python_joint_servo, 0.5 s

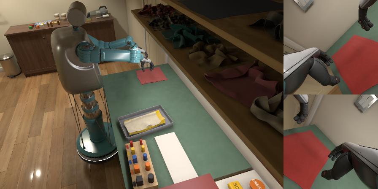R joints 84 15 -106 85 41 -68 94, 550 -49 128, 0 0 -100, 99 -10 0, 49, tips 15 15 125, 22 79 125, 4 79 126. L joints 44 18 -37 82 24 -70 21, 591 144 129, 0 -1 -100, -97 22 0, 50, tips 15 -15 124, 22 -79 126, 4 -79 125. Torso joints 367. Base. Camera -97 -1461 1033, 30 74 -60, 91 -42 -6
right.servo_j([1.458, 0.268, -1.850, 1.487, 0.707, -1.187, 1.632])
right.gripper.move(0.049)
right.move_thumb(0.015, 0.015, 0.125)
right.move_index(0.022, 0.079, 0.125)
right.move_middle(0.004, 0.079, 0.126)
left.servo_j([0.768, 0.320, -0.648, 1.436, 0.422, -1.218, 0.363])
left.gripper.move(0.050)
left.move_thumb(0.015, -0.015, 0.124)
left.move_index(0.022, -0.079, 0.126)
left.move_middle(0.004, -0.079, 0.125)
torso.move(0.367)
base.move(0.000, 0.000, 0.000)

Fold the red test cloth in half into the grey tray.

right.servo_j([1.455, 0.265, -1.849, 1.456, 0.713, -1.156, 1.596])
right.move_middle(0.004, 0.079, 0.125)
left.servo_j([0.773, 0.306, -0.653, 1.420, 0.399, -1.223, 0.382])
left.move_thumb(0.015, -0.014, 0.124)
left.move_index(0.022, -0.080, 0.126)
left.move_middle(0.004, -0.080, 0.125)
